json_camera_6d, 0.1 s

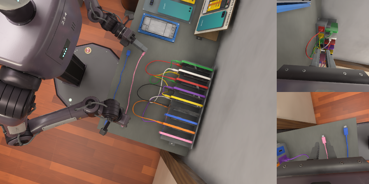R -81 142 1266, 14 35 93, -90 -35 27, 21. L 28 -200 1281, 79 60 10, 14 -2 -99, 16. Base. Camera 1334, 0 -10 -99
{"right": {"position": [-0.081, 0.142, 1.266], "rotation": [-0.417, 0.868, -0.272, -0.899, -0.348, 0.266], "gripper": 0.021}, "left": {"position": [0.028, -0.200, 1.281], "rotation": [0.595, -0.797, 0.100, 0.139, -0.020, -0.990], "gripper": 0.016}, "base": [0.000, 0.000, 0.000]}

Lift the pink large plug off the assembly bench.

{"right": {"position": [-0.082, 0.142, 1.266], "rotation": [-0.416, 0.867, -0.272, -0.899, -0.348, 0.266], "gripper": 0.021}, "left": {"position": [0.026, -0.200, 1.276], "rotation": [0.609, -0.789, 0.081, 0.069, -0.049, -0.996], "gripper": 0.000}, "base": [0.000, 0.000, 0.000]}
